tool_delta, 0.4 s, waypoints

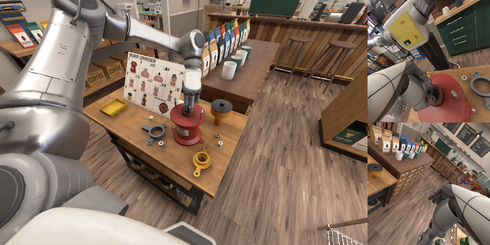R 499 103 76, 0 100 0, 42 0 91, 104, tips 9 -10 133, 25 112 135, 7 113 135, -11 113 131. L 18 354 448, -1 100 1, -3 -1 100, 16, tips 16 -34 134, 25 -67 135, 7 -67 135, -11 -47 60. Base. Head 25 45. Camera 546, 0 71 70, 100 0 0

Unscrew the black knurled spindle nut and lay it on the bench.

R500500500 L501500500501499393485t501468486i498516494m499515492r500500500 B500500500
